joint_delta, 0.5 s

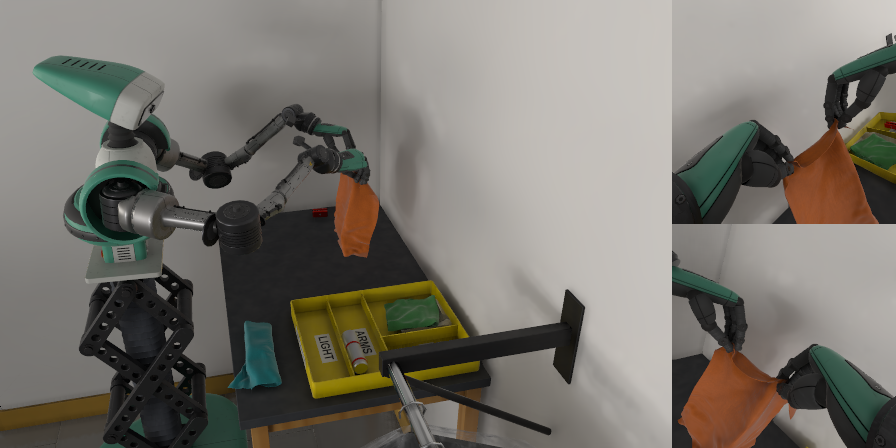R joints 88 35 -79 91 57 -40 50, 623 7 339, 29 40 -87, 85 31 43, 0, tips 16 49 122, 22 58 127, 5 43 124, -13 47 122, -28 49 109. L joints 49 25 -17 94 51 -67 7, 627 132 341, 30 -40 -87, -85 31 -43, 0, tips 15 -41 125, 21 -54 126, 3 -49 126, -13 -47 121, -28 -49 109. Torso joints 346. Base. Camera 246 -1619 1069, 17 87 -47, 98 -20 -3

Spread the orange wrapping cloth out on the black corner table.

R453468491424473574468500t500506498i499491497m500500500r500500500l500500500 L487477488423496578439501t502478491i499512495m501508496r500500500l500500500 B500500500
